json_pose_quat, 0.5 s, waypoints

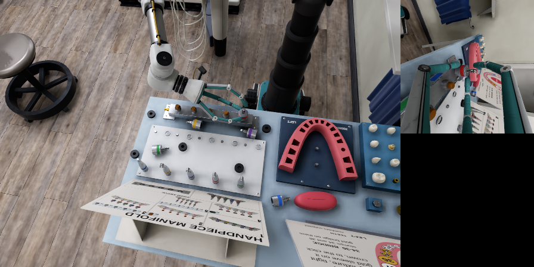R 412 -179 65, 7 94 -34, 63 23 74, 42, tips 0 -28 199, 21 12 199, -26 15 199. Base. Camera 905 -146 868, -42 -17 -89, -22 97 -8
{"arm": {"position": [0.412, -0.179, 0.065], "rotation": [0.165, -0.295, -0.765, -0.548], "gripper": 0.042, "thumb": [0.000, -0.028, 0.199], "index": [0.021, 0.012, 0.199], "middle": [-0.026, 0.015, 0.199]}, "base": [0.000, 0.000, 0.000]}

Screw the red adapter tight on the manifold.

{"arm": {"position": [0.412, -0.183, 0.107], "rotation": [0.002, -0.063, -0.877, -0.475], "gripper": 0.039, "thumb": [0.000, -0.027, 0.200], "index": [0.022, 0.013, 0.199], "middle": [-0.023, 0.013, 0.200]}}
